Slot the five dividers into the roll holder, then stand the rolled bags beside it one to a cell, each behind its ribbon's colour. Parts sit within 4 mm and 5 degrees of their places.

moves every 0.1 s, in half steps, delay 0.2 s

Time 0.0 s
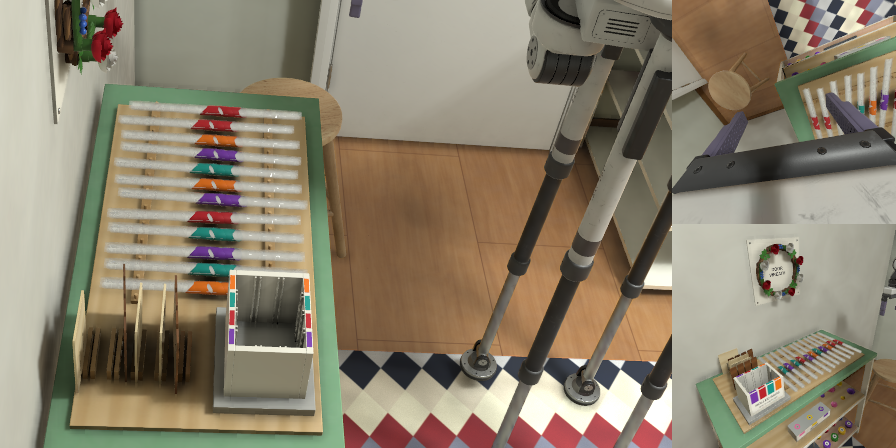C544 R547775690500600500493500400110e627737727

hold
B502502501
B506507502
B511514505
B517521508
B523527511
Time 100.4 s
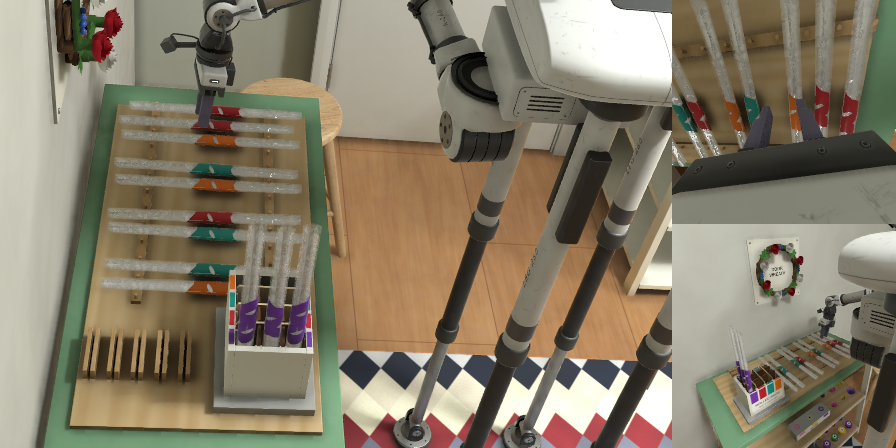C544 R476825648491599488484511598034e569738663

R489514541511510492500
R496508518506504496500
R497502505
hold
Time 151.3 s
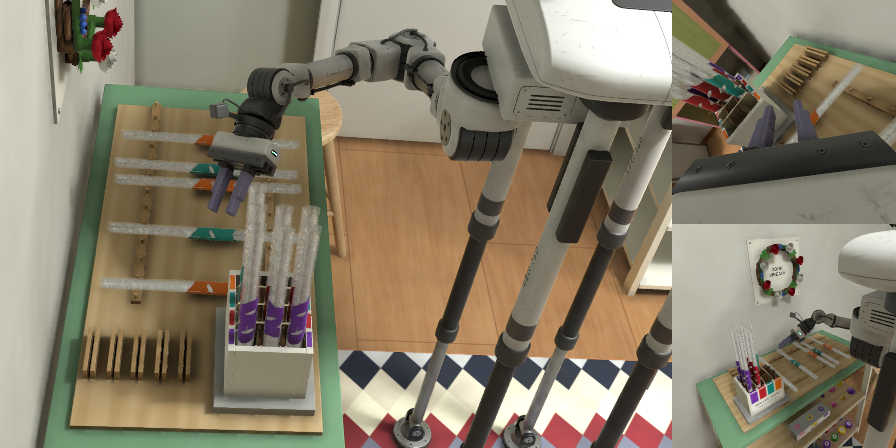C544 R492800558472554421420532550026e574785664

R482532531525524477500e467434499
R483536530525524477500e464440496
R484536528527524477500e458440490
R484538528527526477500
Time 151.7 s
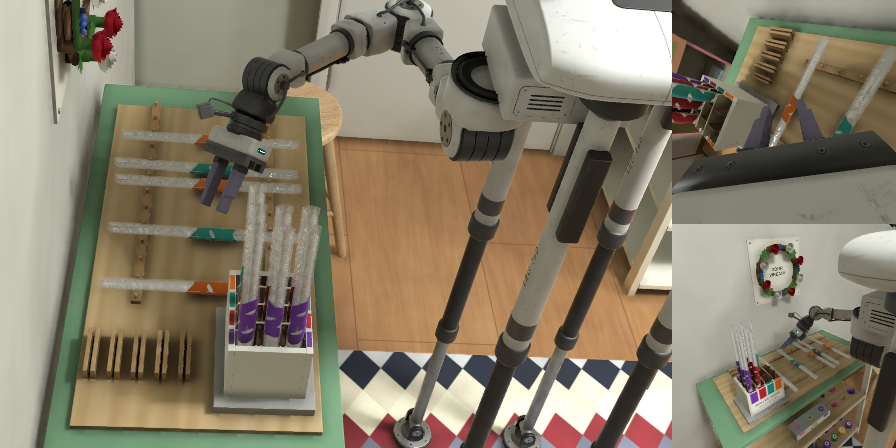C544 R488806565471572437436534569034e569769666

R484536528527524477500
R486536529525524477500
R486536529525524477500
R486536529527526477500
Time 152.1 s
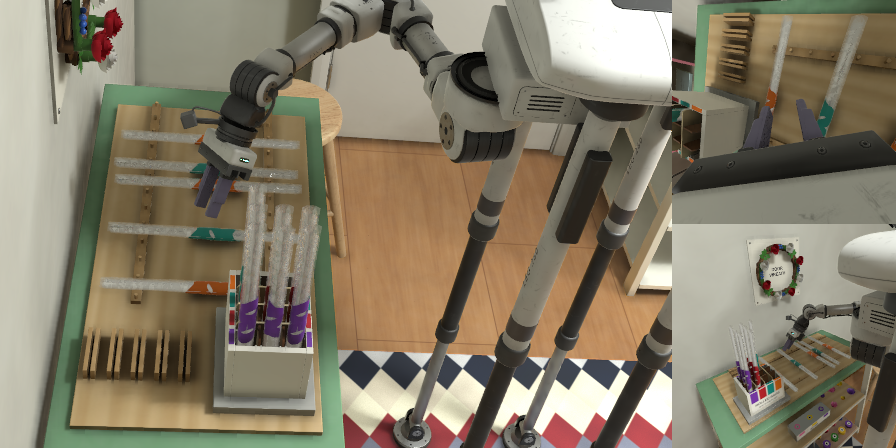C544 R485814570474586456454529584034e560758664

R486534529527524477500
R489534528527524477500
R489534528525524477500
R489532526524524478500
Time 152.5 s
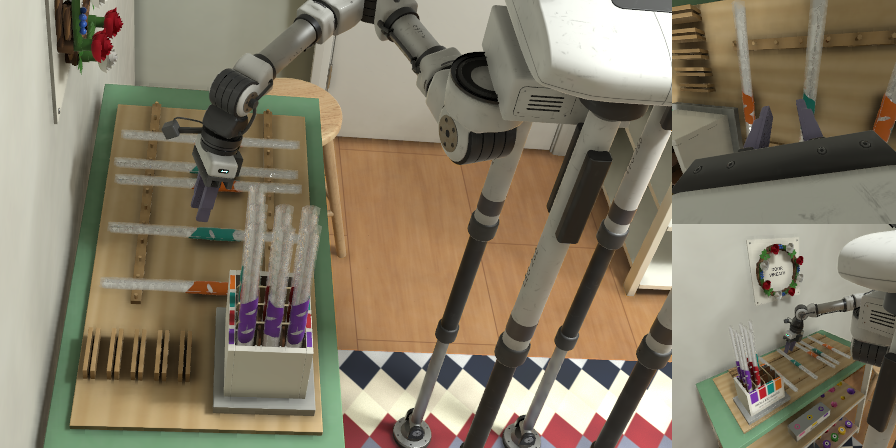C544 R482821576483596476473519595034e550750658

R489526523523522480500
R494520517516516486500
R496512512512510490500
R499506506
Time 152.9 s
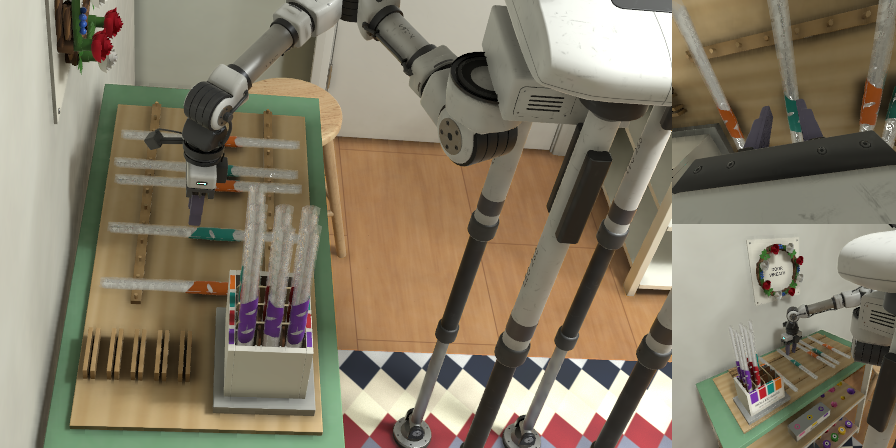C544 R480827581496600494491505599034e540746651

R499502502
hold
hold
hold
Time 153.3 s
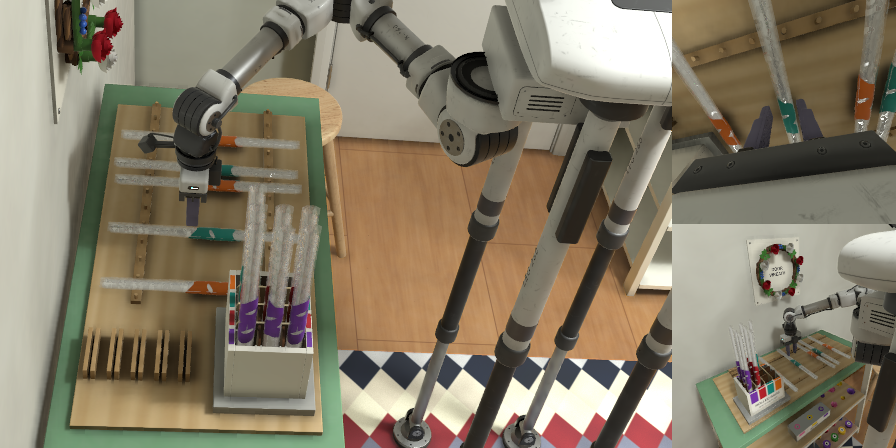C544 R479829583500600500496500600034e537746649

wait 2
R500516500
R498534499
R498554499
R498562499
R501554498
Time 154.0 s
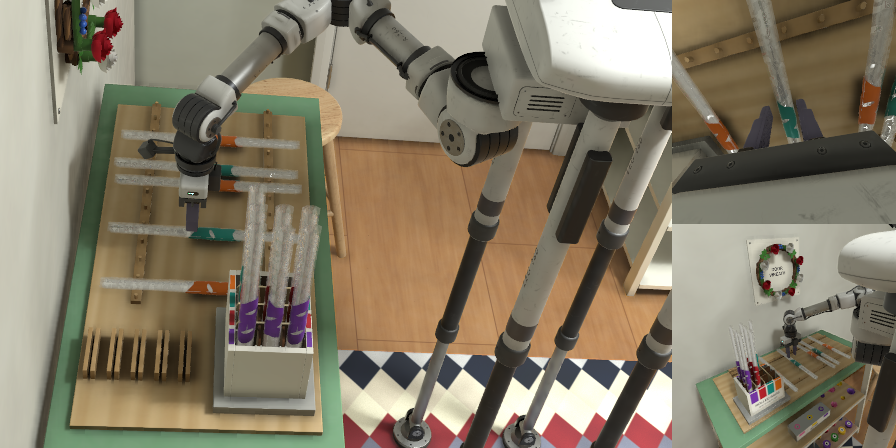C544 R479833583500600500495500600034e536747649

R503536499
R500516500500500500500
hold
hold
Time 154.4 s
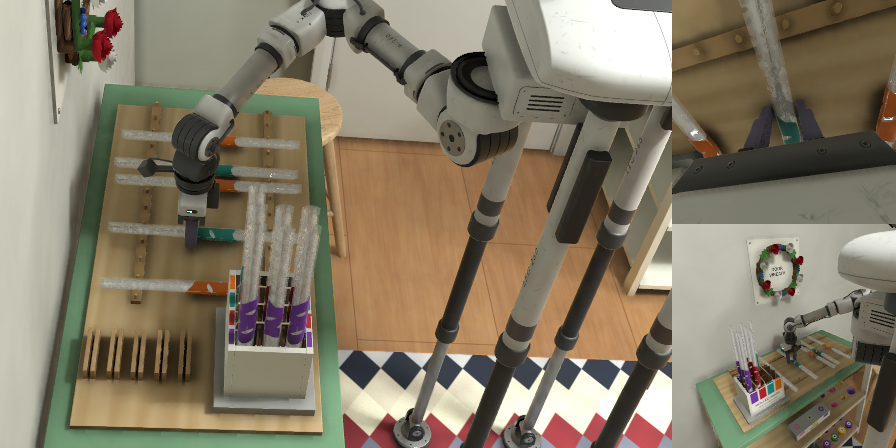C544 R479843583500600500495500600034e535753648

R500498500500500500479
hold
hold
hold
hold
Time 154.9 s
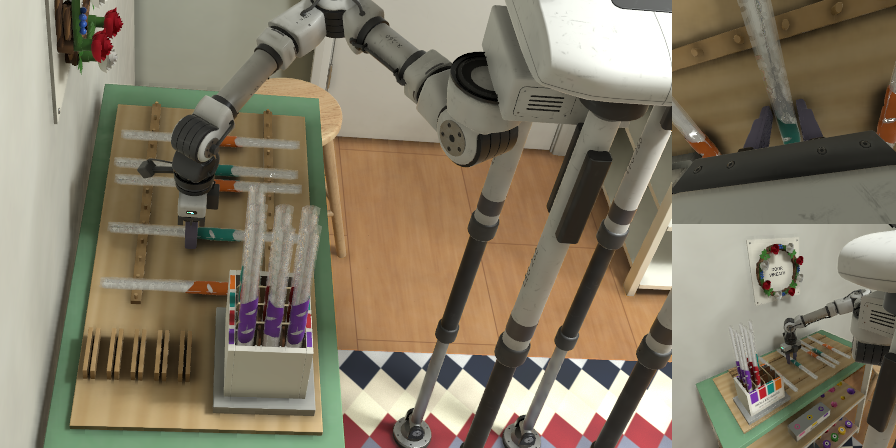C544 R479843583500600500495500600034e534753648

hold
hold
hold
R500500500500500500497
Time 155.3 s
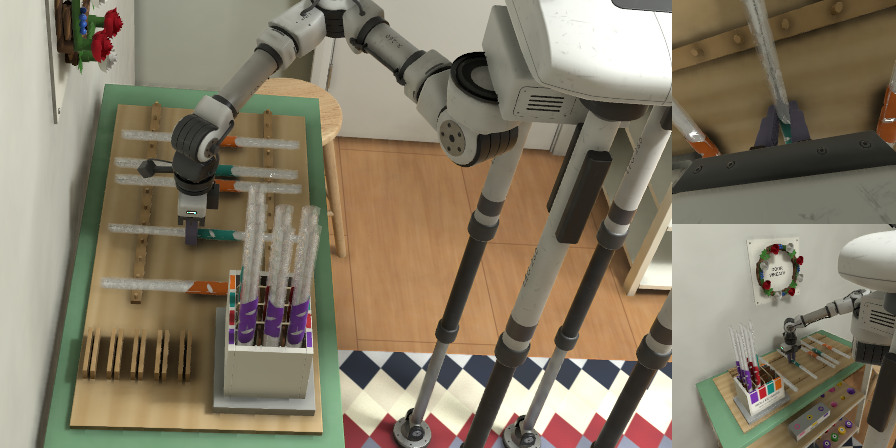C544 R479843583500600500495500600015e534753648

hold
hold
hold
R500490500
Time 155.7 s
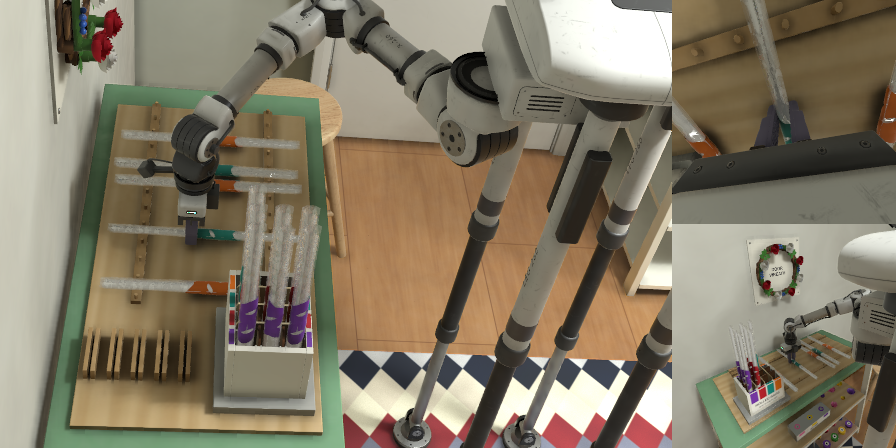C544 R479843583500600500495500600016e534753648

R500476500
R502458496497498501500
R504444493496496505500
R509434487490490511500
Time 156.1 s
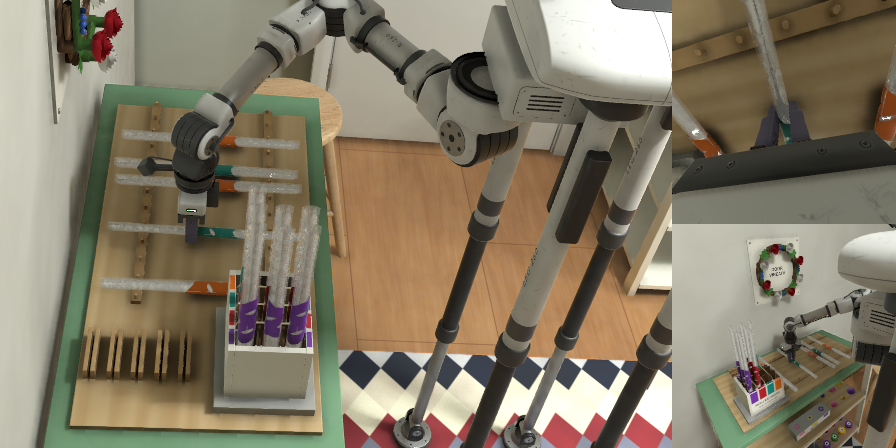C544 R479841583500600500495500600015e535752648

R512430479484486514500
R518434473479480516500
R519440469477478520500
R521444466475476523500
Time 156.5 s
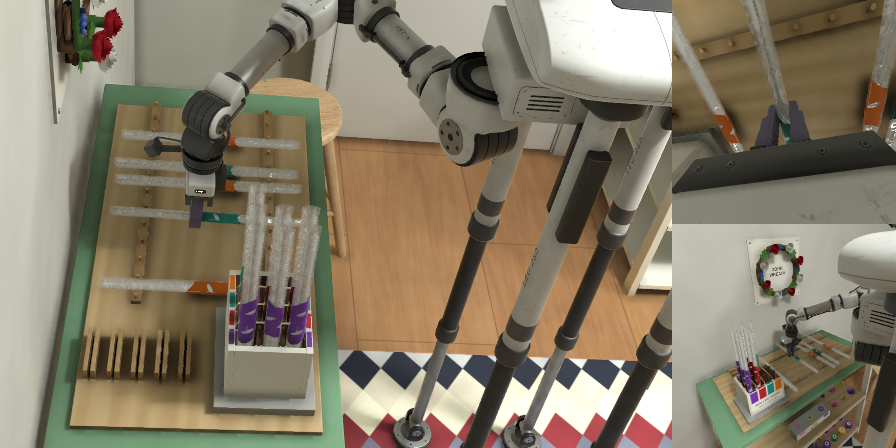C544 R481828580494600493489506599015e540747652

R521442466473476523500
R521442466473476523500
R524442465473476523500e553536528
R524442465475476523500
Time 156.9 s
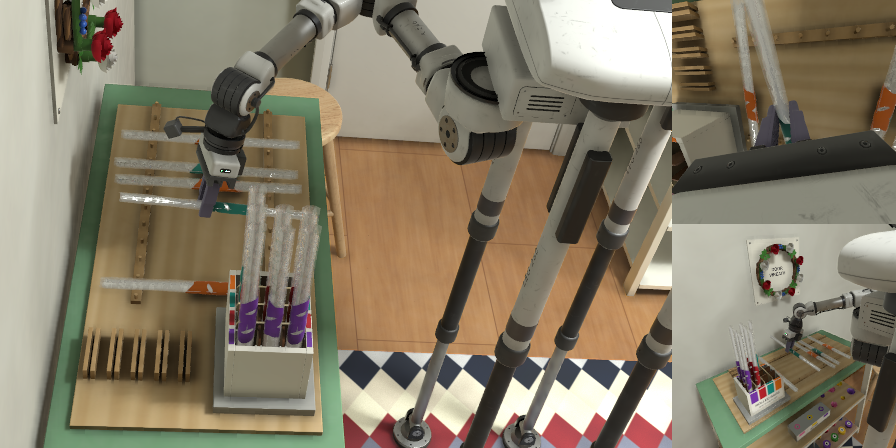C544 R485816574482595475472519594015e551747659

R524440465475476523500
R524440465473474523500
R524440465473474523500
R525440468473476523500
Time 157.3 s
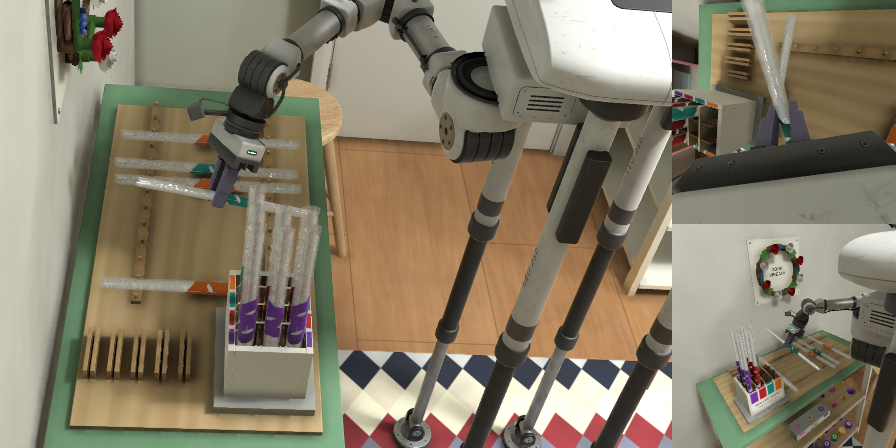C544 R489806568474587458455528585015e562754664

R526440466473476523500
R526440466473476523500
R526440466475476523500
R528438467475476523500
